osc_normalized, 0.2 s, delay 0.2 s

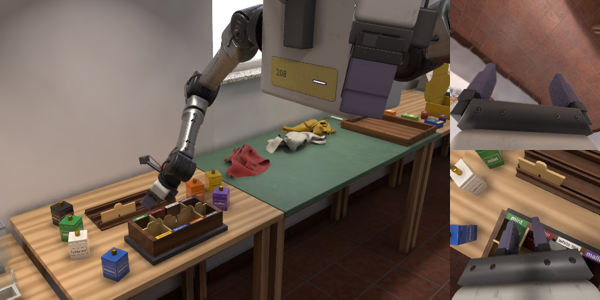R 296 -425 127, 40 -50 -77, -78 -63 0, 26. L 428 420 670, 19 -2 -98, -77 -62 -13, 94. Camera 797 691 785, -54 -76 -37, -81 58 0

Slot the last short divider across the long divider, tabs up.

[0.008, -0.124, -0.010, -0.003, 0.000, 0.227, 0.44, 0.000, 0.000, 0.000, 0.000, 0.000, 0.000, -1.00]
